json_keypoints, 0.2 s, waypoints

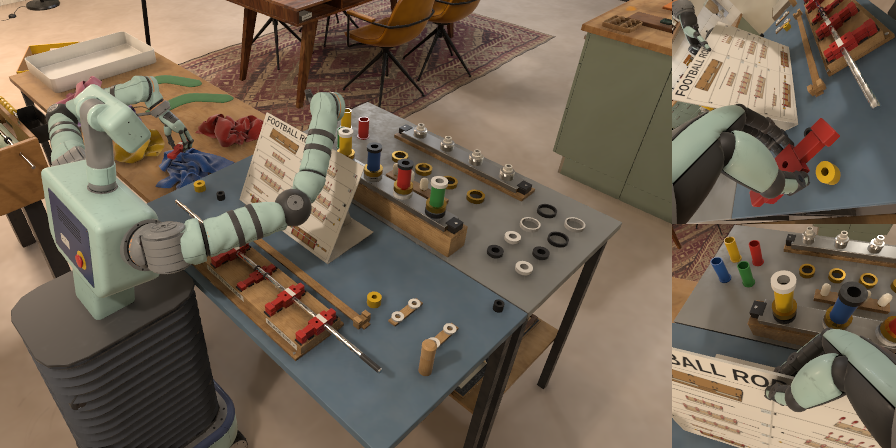R 630 -112 241, -33 61 -72, 86 -13 -50, 0, tips 13 31 104, 19 40 105, 4 43 104. L 402 263 158, 0 0 -100, -43 90 0, 28, tips 13 -19 104, 17 -59 105, 3 -59 105. Base. Camera -272 -1172 1089, 53 56 -64, 73 -69 0
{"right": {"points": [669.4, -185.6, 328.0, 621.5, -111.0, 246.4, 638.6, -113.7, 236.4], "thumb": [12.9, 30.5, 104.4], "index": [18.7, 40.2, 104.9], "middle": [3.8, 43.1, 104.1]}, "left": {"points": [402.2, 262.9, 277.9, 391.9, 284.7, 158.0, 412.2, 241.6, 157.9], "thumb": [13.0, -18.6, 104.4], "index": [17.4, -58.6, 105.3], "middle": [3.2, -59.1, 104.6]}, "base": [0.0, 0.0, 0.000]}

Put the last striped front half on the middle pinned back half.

{"right": {"points": [674.8, -185.0, 323.5, 625.4, -110.7, 242.7, 642.4, -113.3, 232.4], "thumb": [13.4, 31.5, 103.9], "index": [18.2, 40.4, 104.4], "middle": [3.8, 43.1, 103.6]}, "left": {"points": [402.3, 262.0, 278.2, 395.1, 277.2, 158.2, 409.2, 247.3, 158.1], "thumb": [13.4, -29.7, 102.2], "index": [17.5, -51.3, 103.8], "middle": [3.5, -55.3, 103.8]}, "base": [0.7, 0.6, 0.000]}
